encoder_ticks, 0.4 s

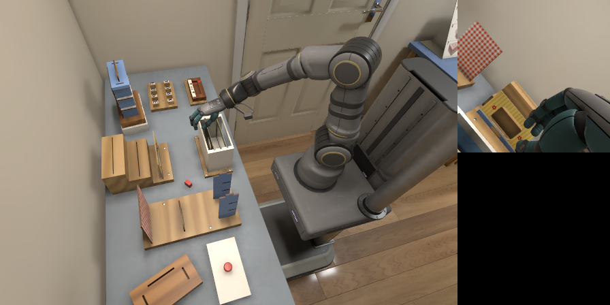R joints 29 5 -24 130 90 49 -127, 414 -213 171, 41 1 -91, 91 9 41, 16, tips 13 26 104, 18 54 105, 3 55 105. Torso joints 511. Base. Camera 508 349 810, -20 -55 -81, -96 27 5
2375,2100,1773,3527,3076,2602,603,16,13,26,104,18,54,105,3,55,105,511,0,0,2048

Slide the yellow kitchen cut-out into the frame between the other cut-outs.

2218,2305,1798,3167,2709,2460,1195,17,13,25,105,18,55,105,3,54,105,511,0,0,2048
